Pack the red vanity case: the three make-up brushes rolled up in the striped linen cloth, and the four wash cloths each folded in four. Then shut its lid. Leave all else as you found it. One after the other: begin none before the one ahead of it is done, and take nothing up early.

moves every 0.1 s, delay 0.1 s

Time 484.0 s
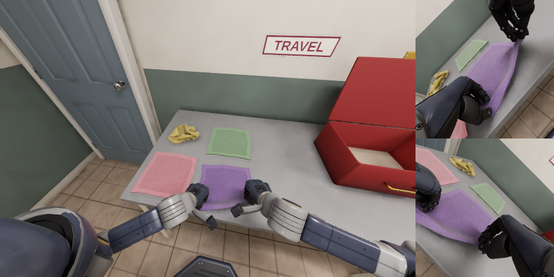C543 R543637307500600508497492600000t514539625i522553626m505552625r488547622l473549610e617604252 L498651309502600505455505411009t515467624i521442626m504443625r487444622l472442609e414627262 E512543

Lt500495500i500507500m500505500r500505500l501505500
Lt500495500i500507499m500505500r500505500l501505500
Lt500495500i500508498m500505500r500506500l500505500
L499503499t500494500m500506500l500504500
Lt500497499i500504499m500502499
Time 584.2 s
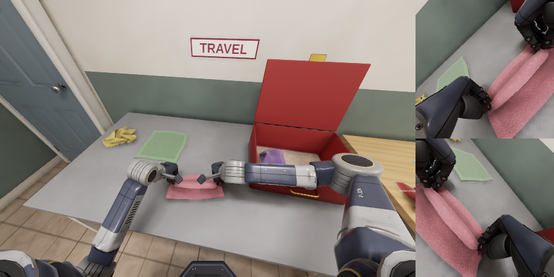C542 R515648334501600496474505597000t516537625i522550626m502547625r487547622l473549609e598582298 L464648335499600495475495403000t517459625i523446626m503450624r487453622l472451609e426635252 E500542

hold
hold
R500497498499500500500t503531486i497484493m502496497r499505502l498505501 L500497499499500501500t502469484i497518492m501506497r500498500l499498500
R500494497t500501500i500512503m500518504r498525505l494519503 L500494499t500487493i498505496m501495499r499489501l498492501
R501491498t499464501i500543502m499546503r499550502l497547497 L499491499500499500500t499510499i500488500m500484501r499480500l499482501
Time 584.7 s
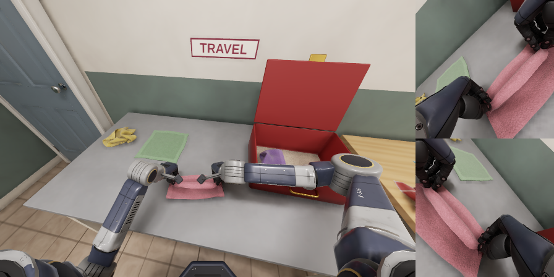C542 R515647334501600495475505597000t516537625i523551626m503548625r487550623l472551610e598582299 L464647334498600495475494403000t515458624i519446626m503450624r487452622l472450609e425634254 E500542

R501489498t500451499i499552499m500554500r501552498l501550492 L498488498t500519500i502487499m501485500r499479500l500480500
R500488498501500500500t500451497i498540497m502542497l504534491 L499487498501500500500t499522501i500485499m501482501r501486500l501487500
R500488498502499500500t500475496i498522495m503521496r502516496 L499488498502501500500t500514501i500491499m500490500r501493500l501492499
R500489499501497500500l502504497 L497489498t500505500i500496500m500495501l501496500
R499490499501495500500e503490500 L496489498502500499500t500500501
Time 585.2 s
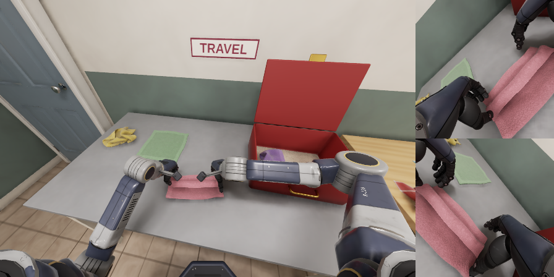C542 R515641334501600497473504596096t515488623i521604625m504605626r487606622l471602604e600579298 L463641334498600497475496403034t515478624i521429625m504429625r487430622l472429610e423633256 E500542

R499490498501494500500 L496490497t500499500
R499491498501494500500 L495490497501500500500i500501500
R498491498501494501500 L494490497502501500500
R498492498500494501500 L493491497
R498492498500494501500 L491491496501500499500
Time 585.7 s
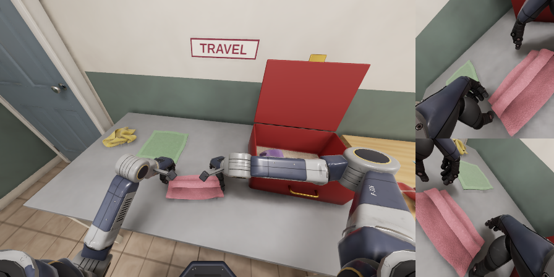C542 R514637333501600498463502593096t515488623i521606624m504607625r488607622l472604602e602575298 L460636333499600500474500403032t515477624i521430625m504429625r487429622l472427610e422633256 E500542

R498493499501494500500 L491491496502500499500e494498498
R497493498501494500500 L491491496
R497494498501494500500 L490492496502501500500
R498496498501495501500 L492494496
R498497498500497501500 L494496497
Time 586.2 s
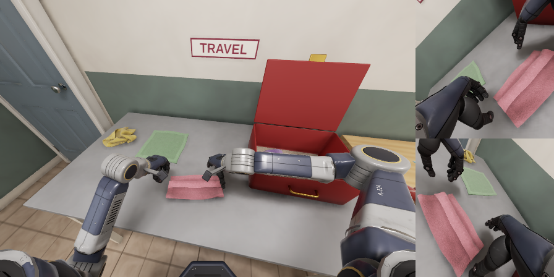C542 R513633333501600499452501588096t515488623i521606624m504607625r488607622l472604602e603573297 L455631332500600503474503404032t515477624i521430625m504429625r487429622l472427610e420632254 E500542

R499498499500498500500 L497498498
hold
hold
hold
R492500497501500501500 L496498497501500500500
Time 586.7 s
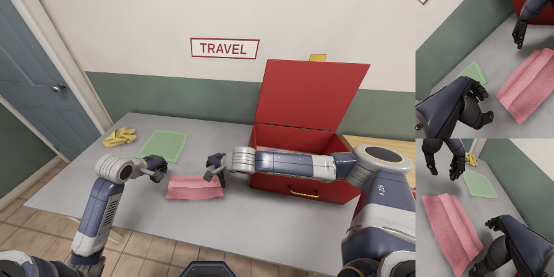C542 R512633333500600500450501587096t515488623i521606624m504607625r488607622l472604602e603573297 L454631331500600503474503404032t515477624i521430625m504429625r487429622l472427610e420632254 E500542

R482500496503499502500e487503509 L490496495502501499500
R474501495504498502500 L484494493502501499500
R469502495504498502500 L481494491502502499500
R469503497505498503500 L480494491502502499500
R472504498505498504500e480512509 L480493491502502500500
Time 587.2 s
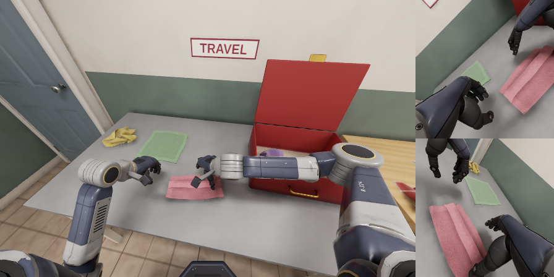C542 R498634332496600507447492585096t515488623i521606624m504607625r488607622l472604602e593577303 L446628328502600506471507404032t515477624i521430625m504429625r487429622l472427610e421634248 E500542

R476506499505498504500e482510507 L480492490502502500500
R478506500505498503500 L480493490502502499500
R480507500505498503500 L480493491503502499500
R482509500505498503500 L481493491
R485513502504498502500 L481493491502501499500
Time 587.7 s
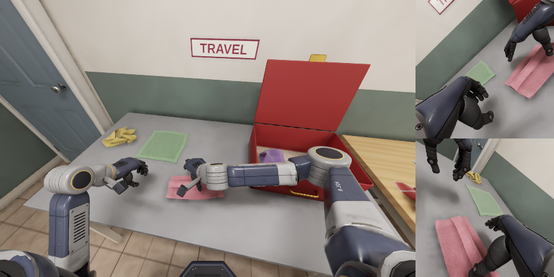C542 R486638332490598515445482581096t515488623i521606624m504607625r488607622l472604602e584584306 L435625323504599511468511406032t515477624i521430625m504429625r487429622l472427610e421634243 E500542

R488516504502499502500 L481494491502502499500
R492516504501500501500 L485495493502502500500
R496512503e494504501 L490496495501501500500
R499506502e497500501 L496498497
hold
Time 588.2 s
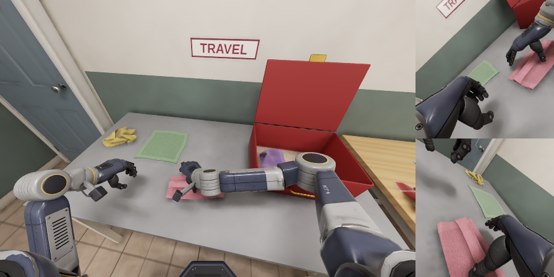C542 R481645335489598517445479581096t515488623i521606624m504607625r488607622l472604602e581589306 L427622320505599513466514407032t515477624i521430625m504429625r487429622l472427610e420633241 E500542

R501500499
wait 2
L500499499
R501500500
R501501501
R501501503
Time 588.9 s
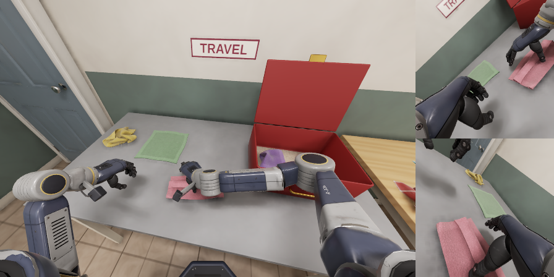C542 R481646335488598517445479581096t515488623i521606624m504607625r488607622l472604602e581589306 L427622320505599513466514407032t515477624i521430625m504429625r487429622l472427610e419633241 E500542

R501501505
R501500507
R500500507
R500499507
R501499507
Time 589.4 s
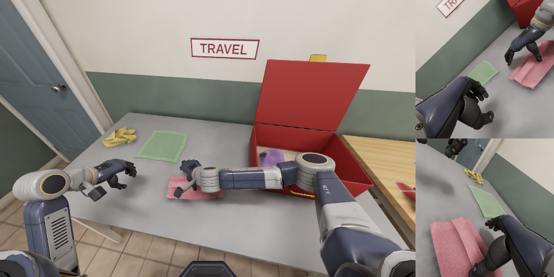C542 R481646338488598517445479581096t515487623i521606624m504607625r488607622l472604602e580589306 L427622320505599513466514407032t515477624i521430625m504429625r487429622l472427610e419633241 E500542

R501499507
R501499507
R500499507
R500499507
R501499507e499495502
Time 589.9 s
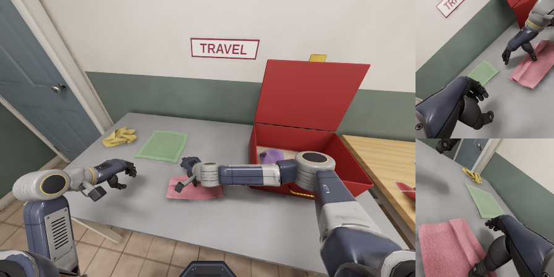C542 R481646343489598517445479581096t515487623i521606624m504607625r488607622l472604602e580588306 L427622320505599513466514407032t515477624i521430625m504429625r487429622l472427610e419633241 E500542

R501499507e500495502
R501499506e499498501
R500499504e500498501
R500499501
hold
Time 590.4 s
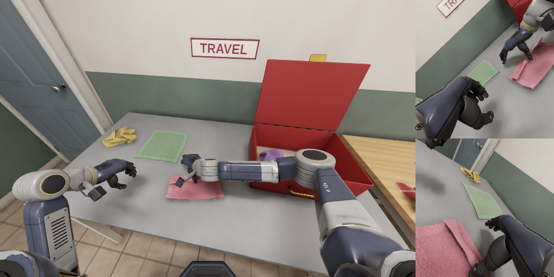C542 R481646347488598517445479581096t515487623i521606624m504607625r488607622l472604602e579586307 L427622320505599513466514407032t515477624i521430625m504429625r487429622l472427610e419633241 E500542

hold
hold
hold
hold
hold
R501496497499497500500
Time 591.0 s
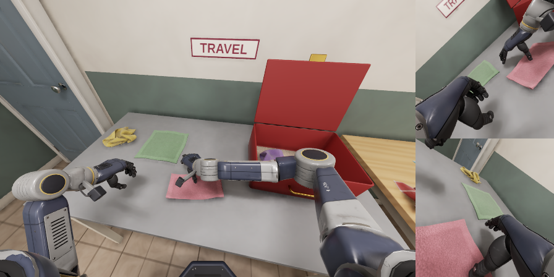C542 R481646347488598517445479581096t515487623i521606624m504607625r488607622l472604602e579586307 L427622320505599513466514407032t515477624i521430625m504429625r487429622l472427610e419633241 E500542

R502493494499493499500
R503490492498491498500
R504489490497489498500
R504490490497488498500
R503492491497488498500e505475502
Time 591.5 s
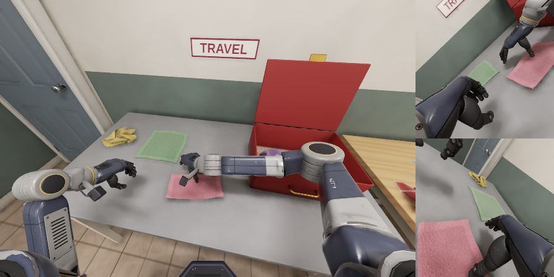C542 R482641343489599512432484572096t515487623i521606624m504607625r488607622l472604602e583577308 L427622320505599513466514407032t515477624i521430625m504429625r487429622l472427610e419633241 E500542

R503495491498488497500e503476502
R504498492499487497500e502479501
R505500492498487498500e501480501 Le498499498
R505500493499488499500e501483501
R505500493499488498500e500486500 Le499500500
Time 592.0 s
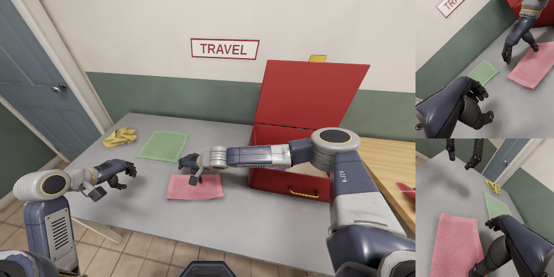C542 R484641339491599506417489555096t515487623i521606624m504607625r488607622l472604602e584567309 L427623320505599513466514407032t515477624i521430625m504429625r487429622l472427610e419633241 E500542

R505500494499488498500e500490500 Le500501501
R505501494499487498500
R505501494499487498500
R504501494499488498500
R504502494499487498500
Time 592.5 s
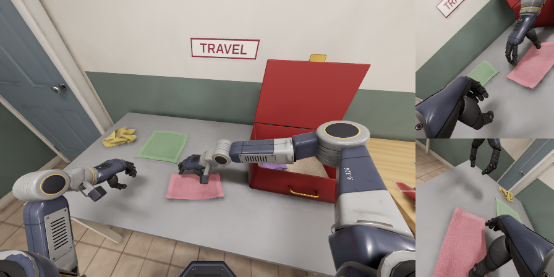C542 R487641335494600502406494532096t515487623i521606624m504607625r488607622l472604602e586565308 L427622320505599513466514407032t515477624i521430625m504429625r487429622l472427610e419633241 E500542

R504502494499487499500
R504503494500487499500
R504509494500487498500
R503514495500488499500e496516500
R502514495500490499500
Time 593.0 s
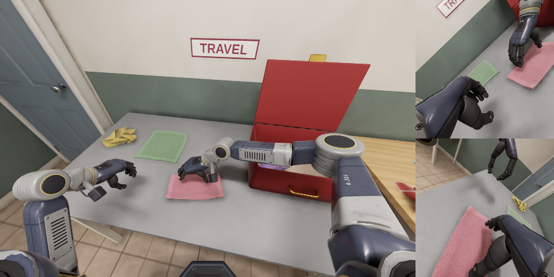C542 R489644333497600500400497508096t515487623i521606624m504607625r488607622l472604602e586575307 L427622320505599513466514407032t515477624i521430625m504429625r487429622l472427610e419633241 E500542

R502510496500493499500
R502505498
hold
hold
hold
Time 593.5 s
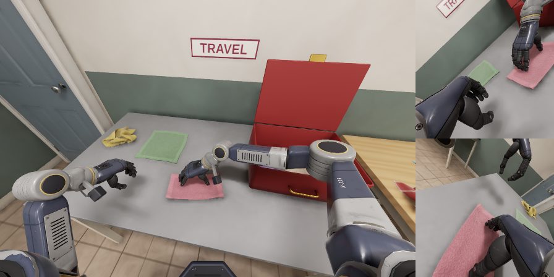C542 R489648332498600500400498500096t515487623i521606624m504607625r488607622l472604602e586577307 L427622320505599513466514407032t515477624i521430625m504429625r487429622l472427610e419633241 E500542

hold
hold
R500499500
hold
hold
R501499499
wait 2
R500500499
R500502499
R501503499
R501503499
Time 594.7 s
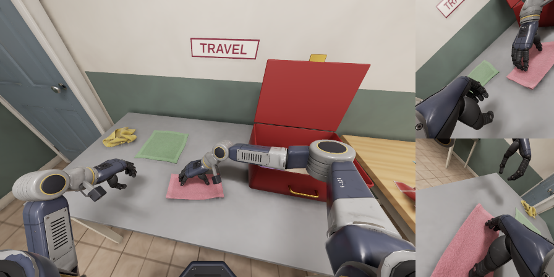C542 R489649332498600500400498500096t515487623i521606624m504607625r488607622l472604602e586578307 L427622320505599513466514407032t515477624i521430625m504429625r487429622l472427610e419633241 E500542

R501503499
R500503499
hold
hold
Rm499500500
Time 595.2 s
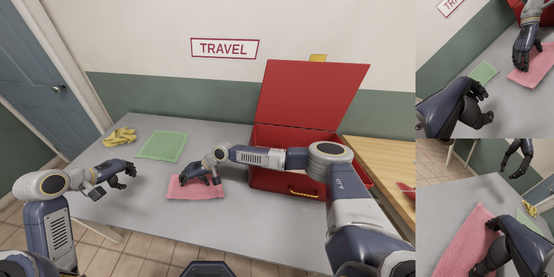C542 R489650332498600500400498500096t515487623i521606624m504607625r488607622l472604602e585579307 L427622320505599513466514407032t515477624i521430625m504429625r487429622l472427610e419633241 E500542

Rt500501500
Rt500510502i500496501m500495500r500496500l500481507
R501501499t500518502i500488501m500488500r500488500l500478507
R501502499t500517501i500488501m500488500l500480506
R501503499t500513500i500487500m500488500r500489500l500489502
Rt500512500i500488500m500488500r500489500l500493501
Rt500515500i500488500m500488500r500489500
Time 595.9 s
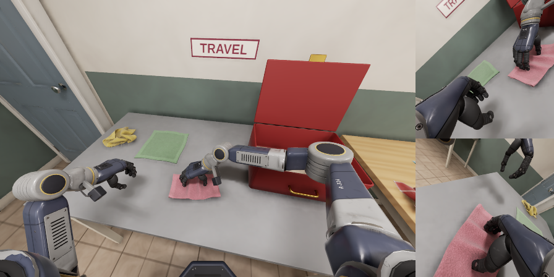C542 R489651332498600500400498500074t515504624i521592625m504593625r488593622l472580609e585579307 L427622321505599513466514407032t515477624i521430625m504429625r487429622l472427610e419633241 E500542

Rt500514500i500487500m500488500r500489500
Ri500488500m500488500r500488500
Rt500503500i500495500m500494500r500495500
Rt501503500i500495500m500495500r500495500
Rm500496500r500497500
